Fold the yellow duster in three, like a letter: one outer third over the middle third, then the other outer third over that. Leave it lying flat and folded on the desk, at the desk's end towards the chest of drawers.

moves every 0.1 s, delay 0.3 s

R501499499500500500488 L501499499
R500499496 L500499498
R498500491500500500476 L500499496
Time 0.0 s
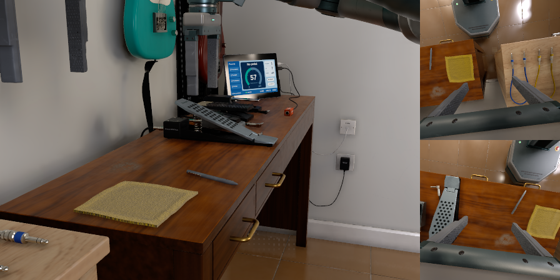C514 R496537518500600500467500406128e579480536 L445516405500600500467500406128e463462322

R493503481500501500500 L499499493
R488507469500501500476 L498499489
R483511457 L496499486
R480516448500501500477 L496499484
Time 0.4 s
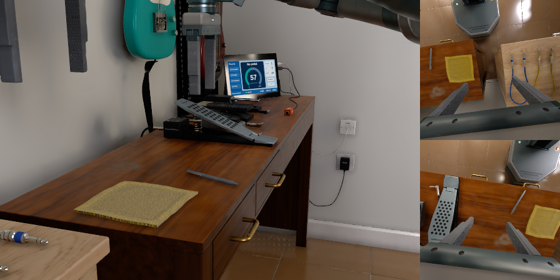C514 R496537516500600500467500406095e579480536 L445516404500600500467500406128e463462322

R478520443500502500500e460503486 L495500483
R478524442500502500482e458504484 L495499481
R478527442e457505482 L495499481
R478530443500502500500e457509481 L495499481
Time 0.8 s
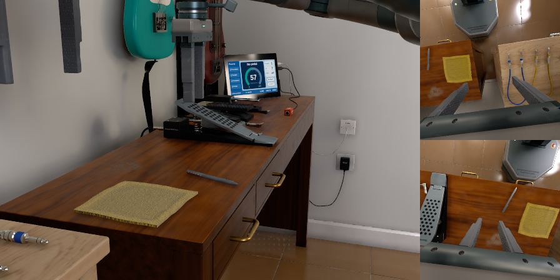C514 R490541503500600500466500406048e571481533 L443516400500600500467500405128e463463319

R479533444e458511480 L495499482
R479536446500502501500 L496499484
R482538451 L497499487
R484539457 L498499490
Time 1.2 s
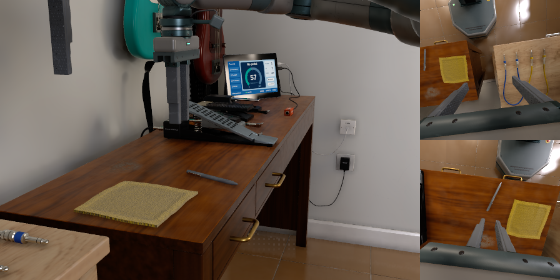C514 R483550485501600500464501407030e558482528 L441516395500600500467500406128e463463314

R487535466499501501500 L499499493
R491529476
R495520485
R498512491500501500500
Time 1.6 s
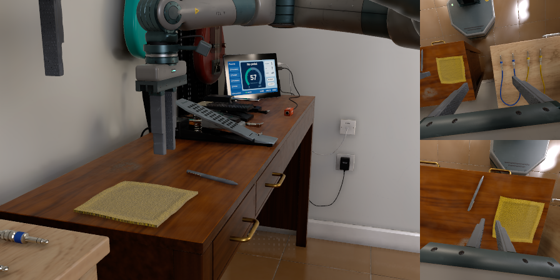C514 R476563470500600501462501407030e545487522 L440516391500600500467500406128e463464310

R499505496
R500502498
hold
hold
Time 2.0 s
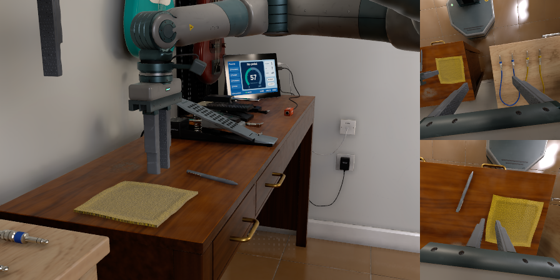C514 R474569465500600500461500408030e540491519 L440516390500600500467500406128e463464310

hold
hold
hold
R502498499 L502499499
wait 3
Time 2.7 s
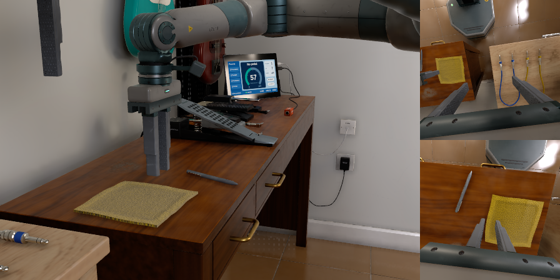C514 R474570465500600500461500408030e540492518 L440516390500600500467500405128e463464310

R501500500
R501506501
R501514501
R501519501
R501520501
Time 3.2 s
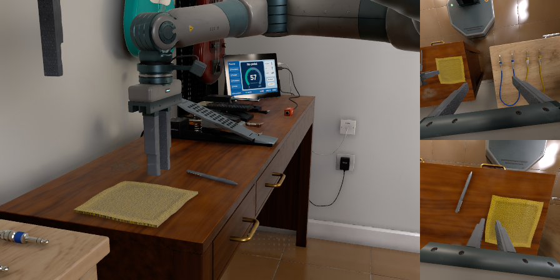C514 R475570465500600500461500408030e540492518 L440516390500600500467500406128e463464310

R500518500
R501515499
R500509498
R499504496500500501491
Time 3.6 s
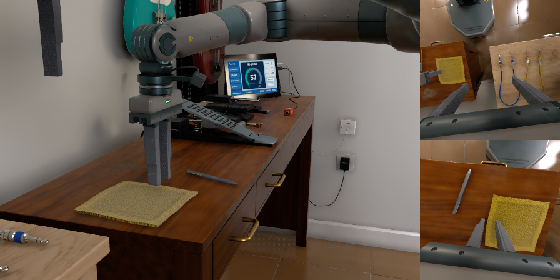C514 R475576465500600500461500408030e540494518 L440516390500600500467500406128e463464310

R499503495
R498502494500500500487e493500495
R498502493e493500495
R499502494500500499494e493500495 L501499500
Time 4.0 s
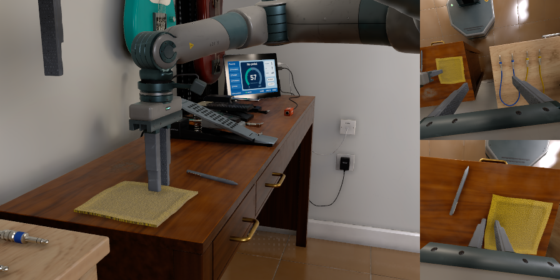C514 R474578465500600500461500408021e539496518 L440516390500600500467500406128e463464310

R499501494500500500494e494500495
hold
hold
hold
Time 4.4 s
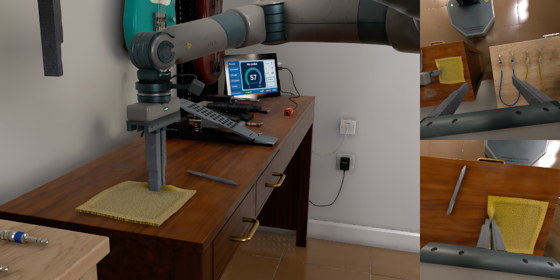C514 R473578463500600500461500408005e538496517 L440516390500600500467500405128e463464310

hold
R500494498503500499500
R498488496505500498500
R497482491508499497500
R495478485510500496500
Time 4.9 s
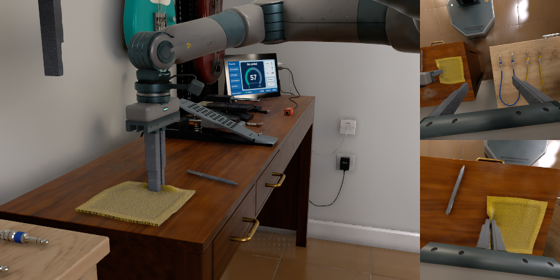C514 R473578463500600500461500408005e537495517 L440516390500600500467500406128e463464310

R494480479512500495500
R493484474513500495500
R492492472513500495500
R492498473513500495500
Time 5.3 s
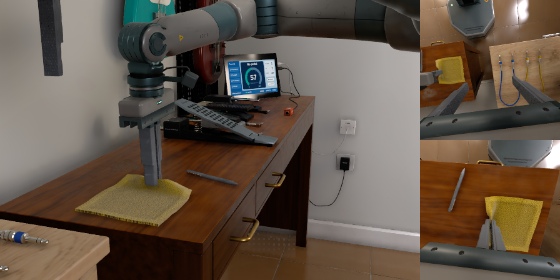C514 R472573460503600508462509408005e532492512 L440516390500600500467500405128e463464310

R494505477511500495500
R496509483510500496500
R498509490508500497500
R499508495506500498517
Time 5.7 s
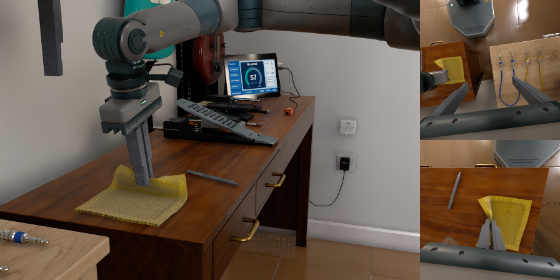C514 R469571451509597522463524410005e521488499 L440516390500600500467500406128e463464310

R500505498504500499500
hold
hold
hold
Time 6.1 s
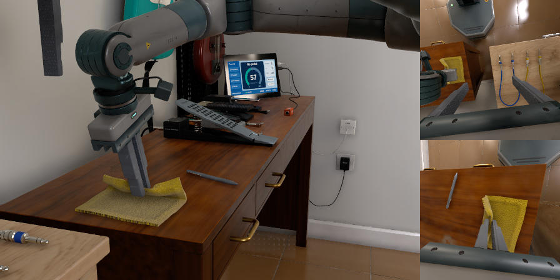C514 R468574448513594531464533413021e514489490 L440516390500600500467500406128e463464310

R501497499
R499495496499500500504
R495488487493500503500
R490483476487500505505
R484484465482500508500
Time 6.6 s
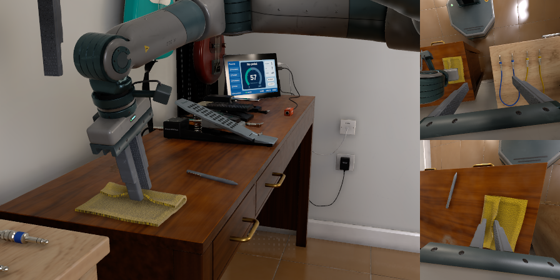C514 R468574448513594532464534413022e513490489 L440516390500600500467500406128e463464309

R481489458479500509500
R483496462480500508500
R487500471483500507500
R493501483488500505500
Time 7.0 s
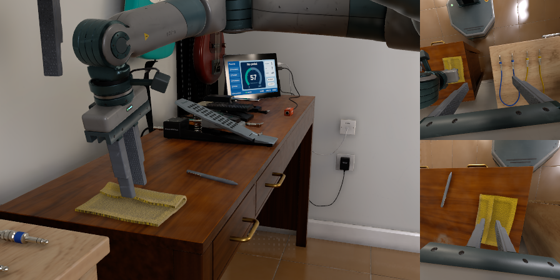C514 R465570442509597522462523410030e514489490 L440516390500600500467500406128e463464309

hold
hold
hold
hold
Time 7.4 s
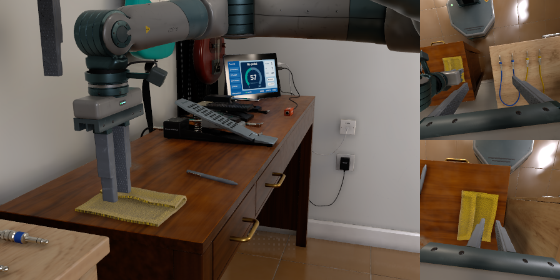C514 R460570431501600503461503408030e515492493 L440516390500600500467500406128e463464310

R500507499
R499515499
R500521499
R500521500
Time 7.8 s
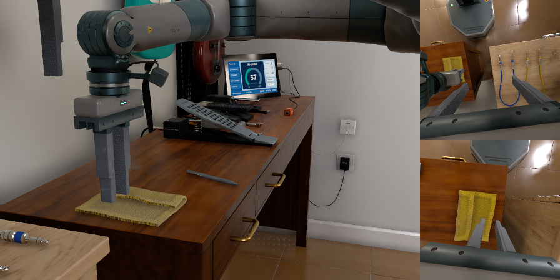C514 R460570431500600500461500408030e516493494 L440516390500600500467500406128e463464310

R501518500
R501515500e498508497
R502510502e499503499
R502505503500500500492e501502501
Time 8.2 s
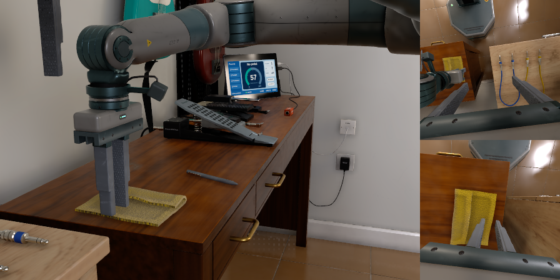C514 R459576430500600500461500408030e516496493 L440516390500600500467500406128e463464310

R503504505
R503504506500500500487
R504504507
R504504506500500500494
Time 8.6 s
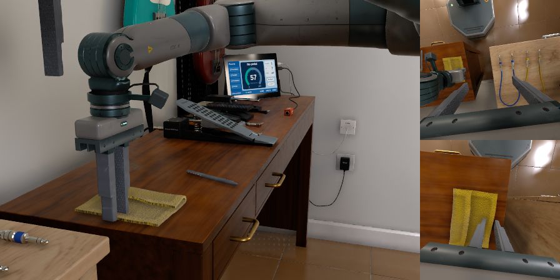C514 R459578431500600500461500408022e515497493 L440516390500600500467500406128e463464310

R504503506500500500494
hold
R503502504
hold
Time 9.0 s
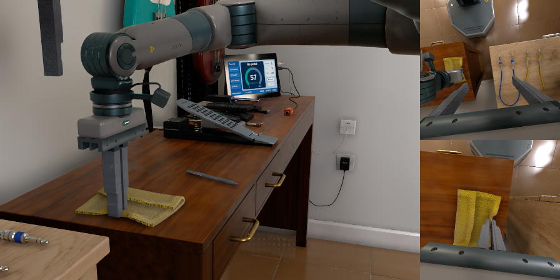C514 R460578432500600500462500408005e516497494 L440516390500600500467500405128e463464310

hold
hold
hold
R503495503498500500500
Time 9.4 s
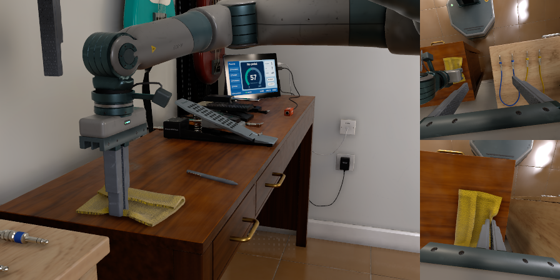C514 R460578433499600500462500408005e517497495 L440516390500600500467500406128e463464310

R504488506495500501500
R506481512492500503500
R509475518490500504500
R513477525488500505500
R516481531488500505500
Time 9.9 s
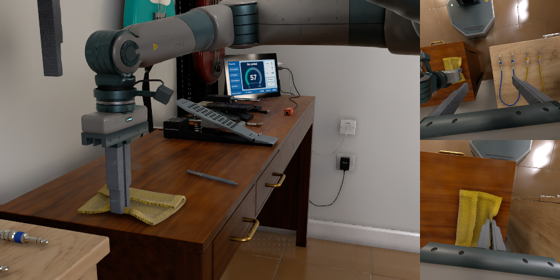C514 R461577434499600497462497408005e518497497 L440516390500600500467500406128e463464310

R517489534487500505500 L501499500
R516496533488500505500
R514502527489500504500
R510506520490500504500
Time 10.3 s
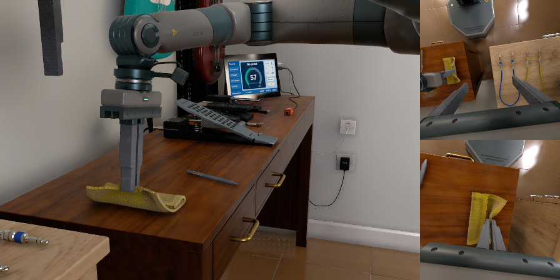C514 R465570442493599485462484409005e529496509 L440516390500600500467500406128e463464310

R507507511492500503500
R504507506494501503517
R502504502496501502500
hold
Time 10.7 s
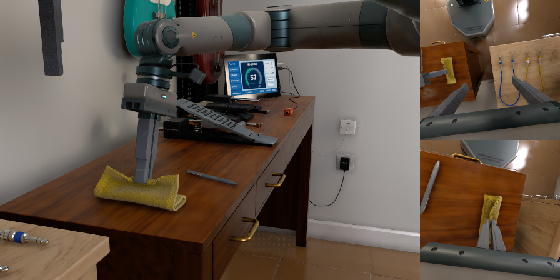C514 R469571450489596473463471412004e542500520 L440516390500600500467500405128e463464310

R501500500499500500500
hold
R501497501
R502493502501500500509
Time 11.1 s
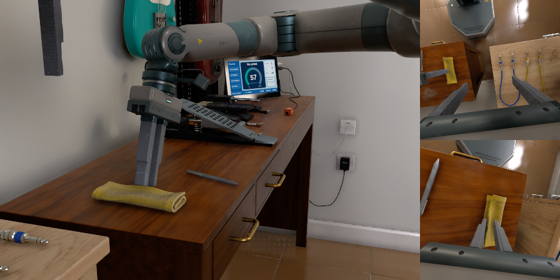C514 R469572452487594469463466413021e547503523 L440516390500600500467500406128e463464310

R506480507507500498500
R510465510513500495540e487466492 Le499502502
R513448509519500492540
R513439505521500491540
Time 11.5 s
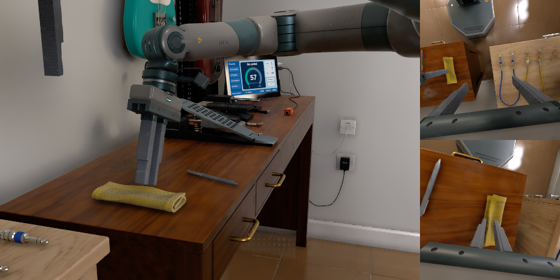C514 R470571452487594469463466413030e547503523 L440516390500600500467500406128e463464310

R511445502520500491540
R507458500517500493529
R504475500512500495500
hold
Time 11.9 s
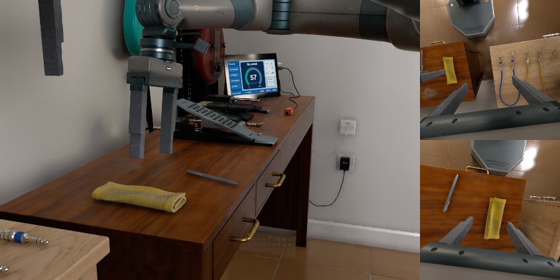C514 R473556455494599487462486409110e542491520 L440516390500600500467500405128e463464310

hold
hold
hold
hold
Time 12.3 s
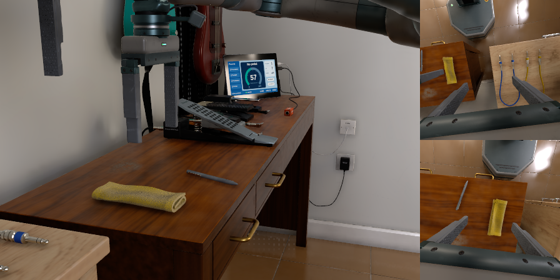C514 R474548455500600500461500408128e536481514 L440516390500600500467500406128e463464310

hold
hold
hold
hold
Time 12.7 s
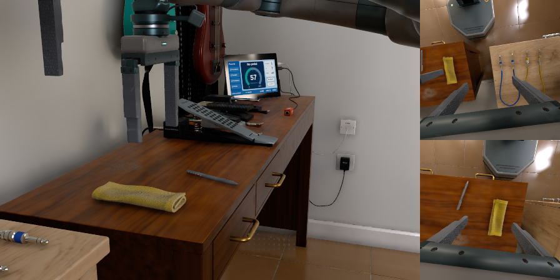C514 R474548455500600500461500408128e536481514 L440516390500600500467500406128e463464310

hold
hold
hold
hold
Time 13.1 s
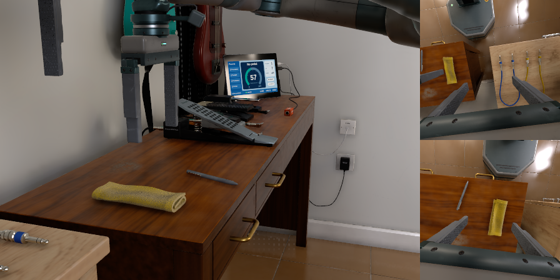C514 R474548455500600500461500408128e535481514 L440516390500600500467500406128e463464310

done
